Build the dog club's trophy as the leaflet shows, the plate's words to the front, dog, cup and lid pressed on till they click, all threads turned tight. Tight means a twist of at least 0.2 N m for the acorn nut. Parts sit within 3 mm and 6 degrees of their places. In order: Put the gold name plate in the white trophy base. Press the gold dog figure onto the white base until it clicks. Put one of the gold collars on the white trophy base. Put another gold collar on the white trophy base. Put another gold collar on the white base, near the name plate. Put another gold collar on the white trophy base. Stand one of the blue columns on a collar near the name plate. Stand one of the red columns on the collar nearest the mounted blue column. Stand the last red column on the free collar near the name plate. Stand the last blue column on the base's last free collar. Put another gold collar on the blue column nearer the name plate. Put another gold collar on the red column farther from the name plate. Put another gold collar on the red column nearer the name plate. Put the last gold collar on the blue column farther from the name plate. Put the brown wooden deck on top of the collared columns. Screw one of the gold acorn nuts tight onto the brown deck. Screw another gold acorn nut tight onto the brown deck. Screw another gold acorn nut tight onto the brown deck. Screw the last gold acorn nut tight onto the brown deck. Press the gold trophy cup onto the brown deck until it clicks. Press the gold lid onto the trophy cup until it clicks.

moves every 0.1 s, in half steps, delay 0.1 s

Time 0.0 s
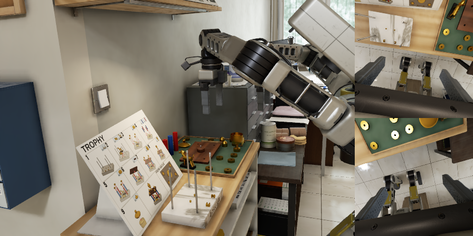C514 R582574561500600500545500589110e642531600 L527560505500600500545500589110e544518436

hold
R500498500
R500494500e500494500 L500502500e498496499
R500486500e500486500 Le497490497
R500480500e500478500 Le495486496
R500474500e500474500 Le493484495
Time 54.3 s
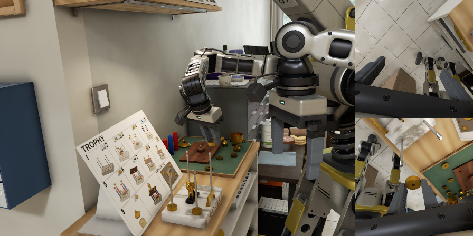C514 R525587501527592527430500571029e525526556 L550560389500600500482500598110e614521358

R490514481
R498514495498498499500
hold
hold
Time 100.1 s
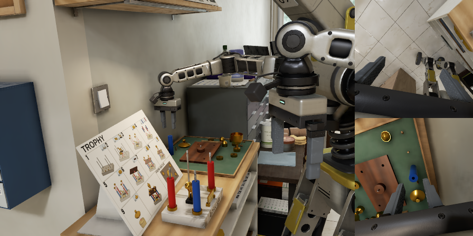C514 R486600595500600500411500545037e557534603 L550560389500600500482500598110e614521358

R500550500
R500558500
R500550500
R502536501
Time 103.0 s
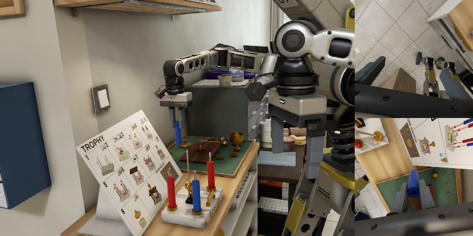C514 R497583537500600500411500545021e544524592 L550560389500600500482500598110e614521358

R517464403
R518464404e465470437
R518466406
R515470418
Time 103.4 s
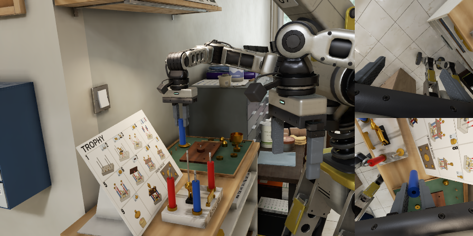C514 R501575516500600500411500545021e536519579 L550560389500600500482500598110e614521358

R512478436
R507498460
R503514482
hold
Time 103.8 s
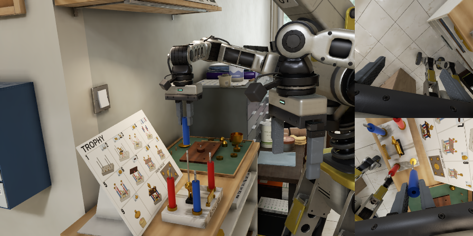C514 R503571502500600500411500545021e531516568 L550560389500600500482500598110e614521358

R500504500
hold
hold
R499510502
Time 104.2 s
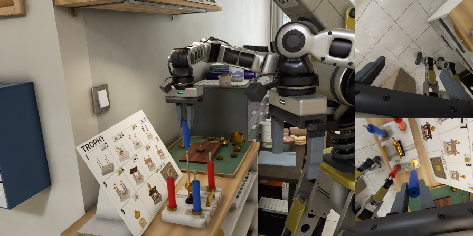C514 R504573501500600500411500545021e531517568 L550560389500600500482500598110e614521358

R499520502
R500524500
R500520500
hold
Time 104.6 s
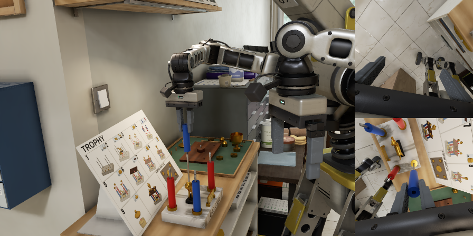C514 R503577501500600500411500545021e531518568 L550560389500600500482500598110e614521358

hold
R500500500
hold
R500504500
R500520500
R500542500e496512499
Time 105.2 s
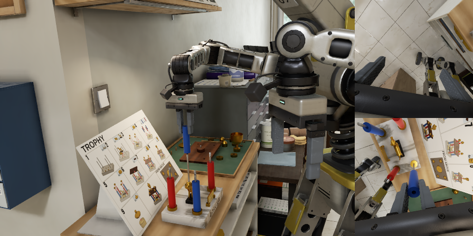C514 R503578501500600500411500545021e530519568 L550560389500600500482500598110e614521358

R500568500e493522495
R500588500e491534494
R500594500
R500586500
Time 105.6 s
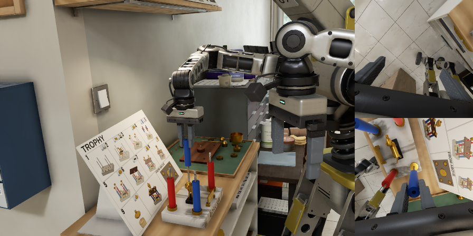C514 R503592501500600500411500545021e529524568 L550560389500600500482500598110e614521358

R500564500
R500540500
R500518500
R500506500
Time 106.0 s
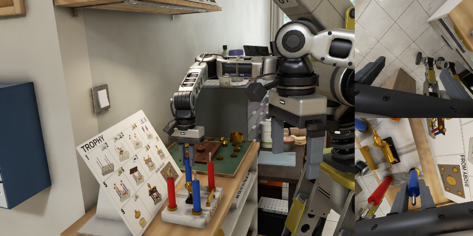C514 R503606501500600500411500545021e528531566 L550560389500600500482500598110e614521358

hold
hold
R500500500500500500513
hold
hold
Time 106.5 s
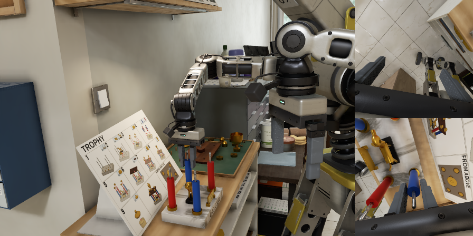C514 R503607501500600500411500545034e528532566 L550560389500600500482500598110e614521358

hold
R500490500
R500468500
R500442500
